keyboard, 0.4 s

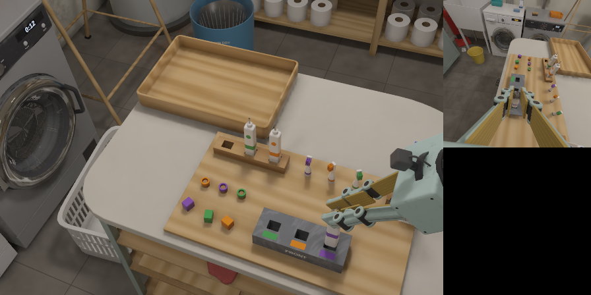R 151 780 465, -57 78 26, 40 -1 92, 19. Camera 1839, -6 78 62, 100 8 0

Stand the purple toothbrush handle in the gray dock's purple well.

> f1 x8
